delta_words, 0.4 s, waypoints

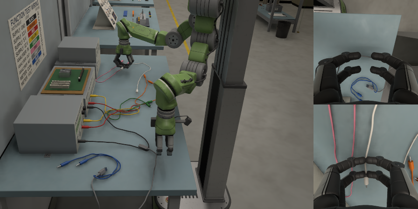R -164 747 1772, 0 100 0, 97 0 -23, 0, tips 18 -6 131, 18 7 131, -18 8 130, -18 -8 130. L 56 694 905, 0 100 1, 6 1 -100, 21, tips 18 18 131, 18 -18 131, -18 -18 131, -18 18 131. Base. Camera 781, 2 49 87, 100 -5 0

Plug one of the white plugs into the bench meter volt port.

R left 10 up 10 away 15 cw 27 open 1t500513491i500480485m500482488r500518489 L down 1 ccw 1 open 1t500500500i500500500m500499501r500500501 B500500500
